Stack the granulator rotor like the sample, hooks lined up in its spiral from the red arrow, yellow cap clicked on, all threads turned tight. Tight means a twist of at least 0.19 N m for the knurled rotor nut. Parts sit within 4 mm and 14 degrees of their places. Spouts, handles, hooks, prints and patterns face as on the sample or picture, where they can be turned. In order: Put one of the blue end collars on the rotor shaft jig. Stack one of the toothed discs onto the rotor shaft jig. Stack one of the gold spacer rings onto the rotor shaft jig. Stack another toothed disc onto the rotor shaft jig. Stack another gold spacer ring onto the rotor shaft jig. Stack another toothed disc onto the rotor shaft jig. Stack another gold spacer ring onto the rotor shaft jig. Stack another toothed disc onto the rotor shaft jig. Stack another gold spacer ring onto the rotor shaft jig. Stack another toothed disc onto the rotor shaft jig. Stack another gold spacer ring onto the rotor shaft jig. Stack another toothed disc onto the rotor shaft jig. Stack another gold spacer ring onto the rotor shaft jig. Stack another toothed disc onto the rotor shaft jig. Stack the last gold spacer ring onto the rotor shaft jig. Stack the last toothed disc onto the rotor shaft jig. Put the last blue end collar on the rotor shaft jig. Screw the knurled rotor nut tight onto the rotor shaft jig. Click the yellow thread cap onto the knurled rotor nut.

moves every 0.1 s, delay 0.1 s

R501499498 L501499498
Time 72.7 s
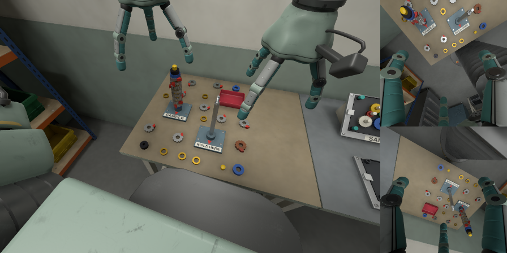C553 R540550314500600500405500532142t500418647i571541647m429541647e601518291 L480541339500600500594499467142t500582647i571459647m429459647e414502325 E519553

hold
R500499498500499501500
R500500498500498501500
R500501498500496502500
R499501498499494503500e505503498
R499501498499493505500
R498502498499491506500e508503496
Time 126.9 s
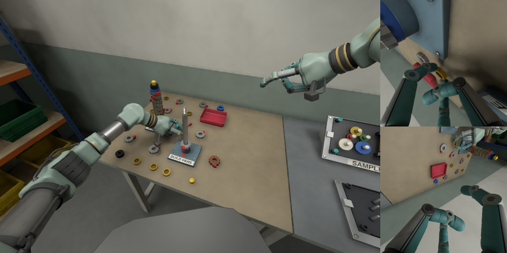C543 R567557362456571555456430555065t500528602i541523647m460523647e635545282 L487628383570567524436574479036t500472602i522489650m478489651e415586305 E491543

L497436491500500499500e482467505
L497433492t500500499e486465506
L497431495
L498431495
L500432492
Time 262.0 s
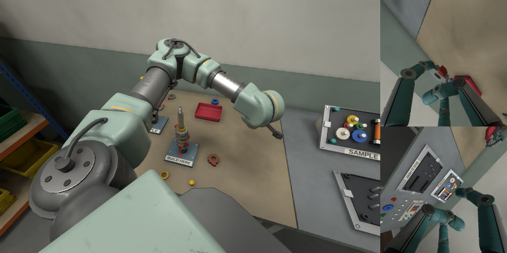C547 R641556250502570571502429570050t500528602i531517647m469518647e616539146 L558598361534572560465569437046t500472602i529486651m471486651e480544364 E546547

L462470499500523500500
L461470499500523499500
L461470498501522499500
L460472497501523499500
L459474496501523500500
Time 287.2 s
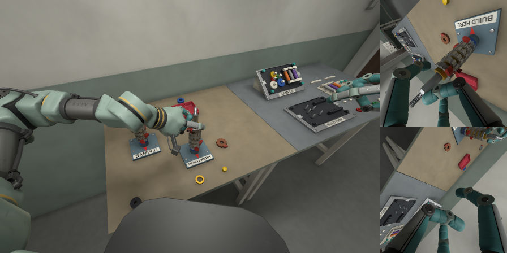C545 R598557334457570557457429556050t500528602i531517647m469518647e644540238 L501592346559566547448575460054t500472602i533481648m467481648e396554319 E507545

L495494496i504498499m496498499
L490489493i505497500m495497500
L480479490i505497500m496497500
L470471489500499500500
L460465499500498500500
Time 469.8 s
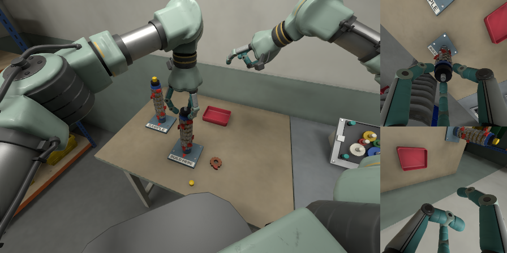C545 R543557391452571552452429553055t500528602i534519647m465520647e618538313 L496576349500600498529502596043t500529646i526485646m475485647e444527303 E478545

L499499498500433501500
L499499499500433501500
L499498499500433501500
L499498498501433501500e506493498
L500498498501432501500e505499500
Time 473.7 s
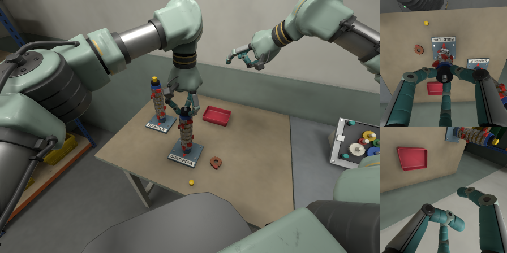C545 R543556392452571552452429553055t500528602i534519647m465520647e618538314 L496576349500600498401500512027t500521645i512482645m478498644e445531304 E478545

L500497499500568499500t500471483i474534472m542508472
L501497497500568499500i477538472m540502475e506511501
L501496496500568499500t499473484i482542473m538497478e506503501
L499495494500564499500t499479487i487545476m531489484e503501500
L499494493500545498500t499483491i495546482m525481491e502503500
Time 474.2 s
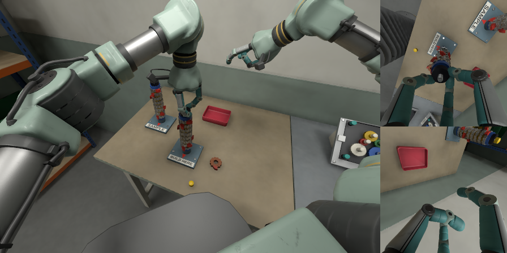C546 R543557391452571552453430553055t500528602i534519647m465520647e617538312 L496577349499600498457501590023t500517643i499475640m488510639e445537303 E478545

L499494493501524499500t500487493i495529490m517493492
Lt500489495i500525495m511489497
Lt500492496i504523497m507486499
L496493494500501499500t500493497i507521499m506484501
Lt500494498i509520500m505483502
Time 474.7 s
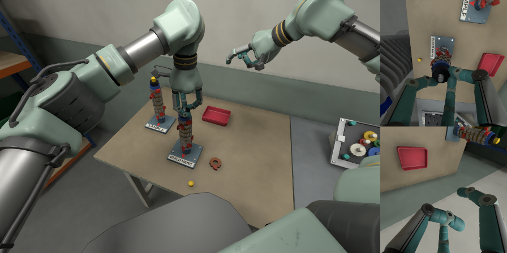C546 R543557391452571552453429553055t500528602i534519647m465520647e617538312 L496577349499600498477501597023t500520644i497478640m487511639e445538304 E478545

Lt500494498m506485502
Lt500493497i503510499m505496499
Lt500497498i501503500m503499499
Lt500499499i500499500m501502499
Lt500501499i502498500m500500499
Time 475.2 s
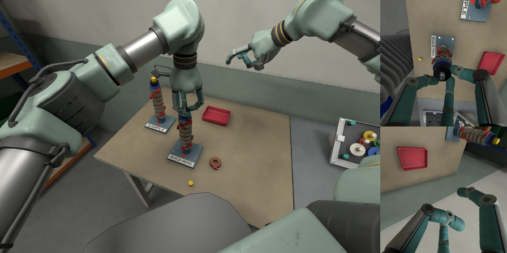C545 R543557391452571552452429553055t500528602i534519647m465520647e617538313 L496577349500600498478501598027t500523646i498478640m483508641e445538304 E478545

Lt500502499i504498500m500499499
Lt500502499i506498501m500498499
Lt500506500i517497504m495489502
Lt500507501i524501506m495481504
Lt500503502i523506506m494480505
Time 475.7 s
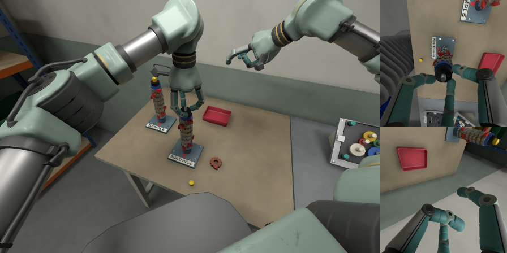C545 R543557391452571552452430553055t500528602i534519647m465520647e618538313 L496576349499600498478501598040t500530645i513475643m474499643e446537305 E478545

Lt500499501i511505503m494483503
Li505507502m500492502
Lt500499500m502498500
Lm503501500
Lm502502500
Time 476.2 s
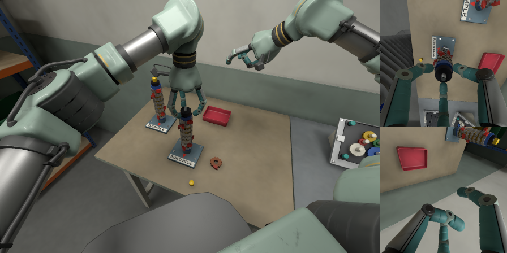C545 R543557391452571552452429553055t500528602i534519647m465520647e618538313 L496576349499600498478502597044t500529646i526485647m474485646e446537305 E478545

hold
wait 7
Lt500492500i495503500m504502500
Lt500491500
Lt500495500i495503500m504502500
Lt500501500i495503500m504503500
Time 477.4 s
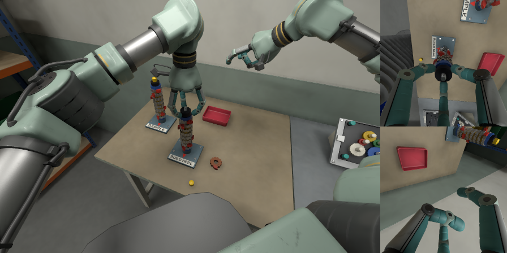C545 R543557391452571552452429553055t500528602i534519647m465520647e618538313 L496576349499600498477501597034t500524647i522487647m477487647e446537305 E478545

Lm504503500
Lt500493498i493505497m506504498
Lt500480491i478513487m520511488
Lt500471485i468518477m531517479
Lt500479489i475514484m524513485
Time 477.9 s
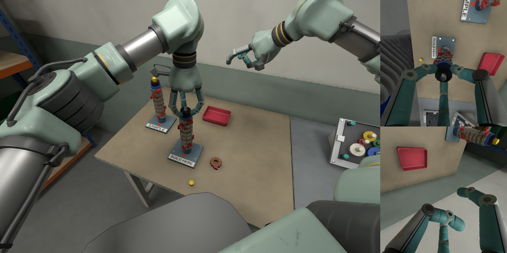C545 R543557391452571552452429553055t500528602i534519647m465520647e618538313 L496576349499600498477501597029t500523646i519489647m481489646e446537305 E478545

Lt500481491i476514486m522512487
Li477514486
hold
L500498498
hold
L500498498500508500500e505499500
L500498498500523499500e503500500
L500498498500537499500e503499500
L500498498500544499500t500479490i475517483m526512485e503500500
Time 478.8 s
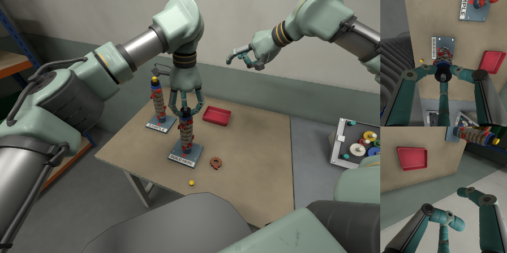C545 R543557391452571552452429553055t500528602i534519647m465520647e618538313 L496576349500600498492502600028t500522646i518487646m480491646e446537305 E478545

L500498498500537500500t500477488i474521480m530511482
L500498498500523500500t500476487i474526478m534509480
Lt500477488i478528480m534505481
L500497497t500479489i480530481m534502482
Li482531481m534501482
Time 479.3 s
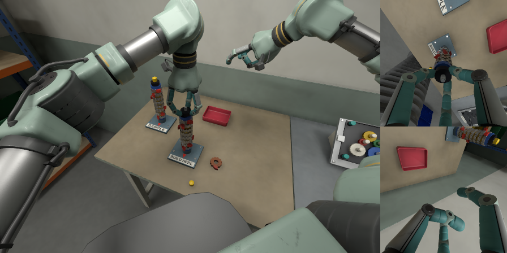C545 R543557391452571552452430553055t500528602i534519647m465520647e618538313 L496577349499600498531502595027t500520645i513482645m478497645e446537304 E478545

Li483531482m534499483
Lt500489495i487514492m519500493
Lt500499500i499500500m500501500
Lt500501500i501499500m499499500
Lt500502500i502499500m498498500
Lt500503499i503499499m498497499
Lt500507500i508499500m495494501
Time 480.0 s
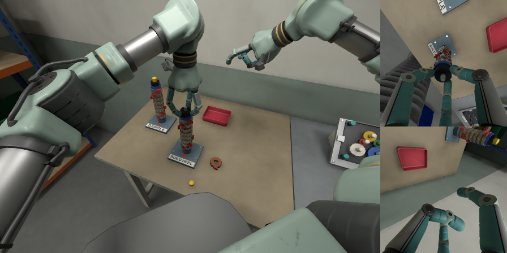C545 R543557391452571552452429553055t500528602i534519647m465520647e618538313 L496576349499600498532502595033t500523646i515480646m476496645e446537305 E478545

Lt500508500i510502500m497492501
Lt500505501i508504501m499492501
Li505504501m500494501
hold
Lm500498500
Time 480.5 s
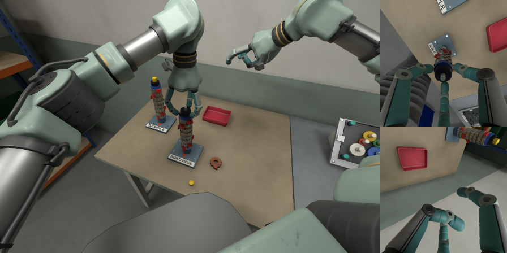C545 R543557391452571552452429553055t500528602i534519647m465520647e618538313 L496576349499600498532502595046t500531647i526484647m473486647e446537305 E478545

Li501501500
Lm500499500
hold
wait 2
L499499498500488500500
L499499498501468500500
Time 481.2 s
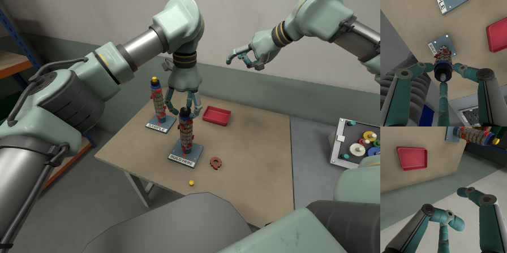C545 R543557391452571552452429553055t500528602i534519647m465520647e618538313 L496576349499600498530502596046t500531647i527485647m473485647e446537305 E478545

L499498498501449500500
L499498498501440501500
L499498498500437501500
L499499499500437501500
L499499499500437500500
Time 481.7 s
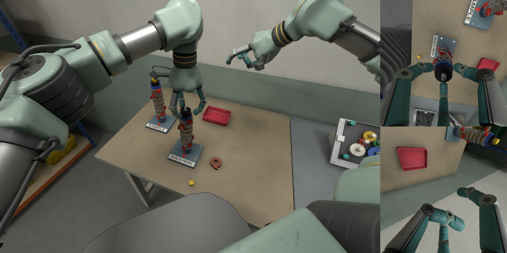C545 R543557391452571552452429553055t500528602i534519647m465520647e618538313 L496576349499600498447501585046t500531647i527485647m473485647e445528303 E478545

L499499499501437500500
L499498498500436500500
L499498498500436501500
L499498498500448501500e508490497
L500498498500469501500
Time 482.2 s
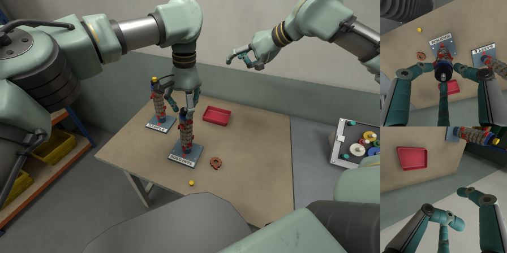C545 R543557391452571552452429553055t500528602i534519647m465520647e618538313 L496576349499600498400500507046t500531647i527485647m473485647e446520300 E478545

L499499498500488500500
hold
L499499498
hold
hold
hold
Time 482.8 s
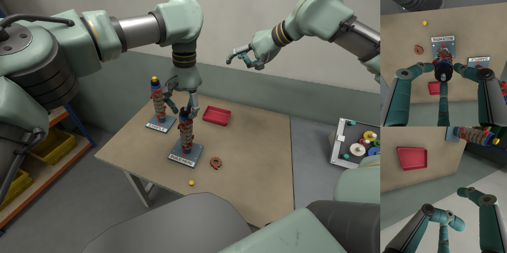C545 R543557391452571552452429553055t500528602i534519647m465520647e618538313 L496576349500600498400500496046t500531647i527485647m473485647e446520300 E478545

L500498498
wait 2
R497502493499499499500t500473534i487493500m514492500 L500492498
R493508487498497498500t500451544 L500485498
R487517476496495496500 L499471498
R482525466494492494500t500474513m505497499 L496462496501498499500e504489496
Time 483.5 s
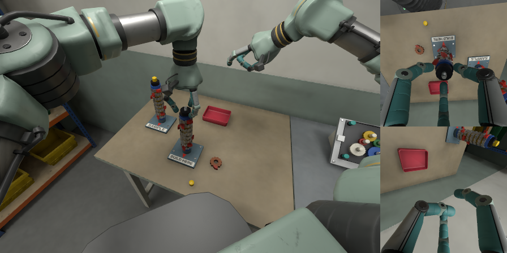C545 R542559389452572550450431553024t500494640i523514647m476514647e618538313 L496573349500600498400499496046t500531647i527485647m473485647e447517299 E478545

R478532458493490492500t500490503 L479461491501494496500e477488494
R476535453492489491500 L460469485501489492500e447489491
R474537451492489490500 L443479481501486489500
R472537451492489489500t500498500 L438487479502485488500
R473537451492488489500 L437491478502485488500
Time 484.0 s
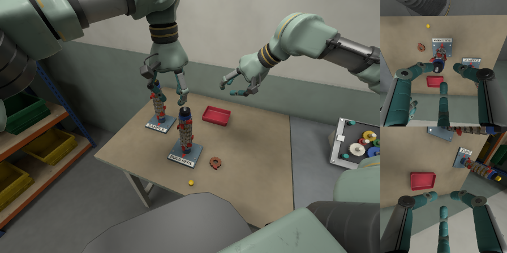C545 R532574370456583535435444551031t500477646i521512647m479512647e617539315 L483560345509600501402509483046t500531647i527485647m473485647e423512294 E478545

R474537451492488489500 L438494477503485489500
R475536451492488489500 L439495477503485489500
R473537451493488488500e474494525 L439496476503485490500
R472537452493488488500e466493529 L437497477504485490500
R471537452494488488500 L437497477505485490500
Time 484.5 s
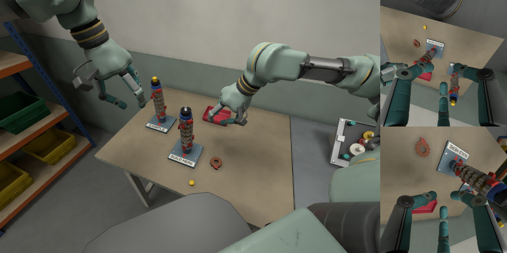C545 R521591349467593518418462543032t500476646i521512647m479512647e608538324 L456558336525596510411526462046t500531647i527485647m473485647e391516277 E478545

R471537452494487487500 L437498477505485490500
R471537451494487487500 L438498476506485490500
R471538452495487486500 L438498476506485490500
R472538453496487486500 L438498476507485491500
R473538456497488487500 L438499476507485491500
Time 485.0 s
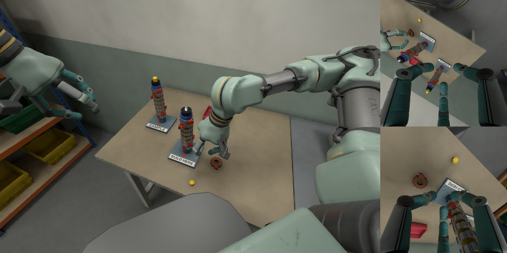C545 R510609328484599505405484528032t500476646i521512647m479512647e583537340 L429557326535590525428543447046t500531647i527485647m473485647e369525253 E478545

R475535461497489488500 L439499477507485492500
R482529471498491491500 L439499477508485492500
R489520481498494493500 L440498477508485493500
R496511491499497497500 L440499477509485493500
L443498477509485493500
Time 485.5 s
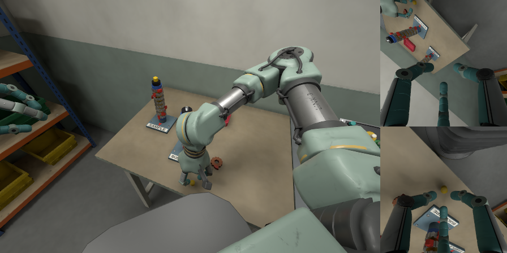C545 R502622314500600500401500515032t500476646i521512647m479512647e560542346 L402557317538581544448558438046t500531647i527485647m473485647e359536226 E478545

L446499478509486494500
L450499481508487495500
L461499485506490497500
L474499490505493498500
L488499495503496499500
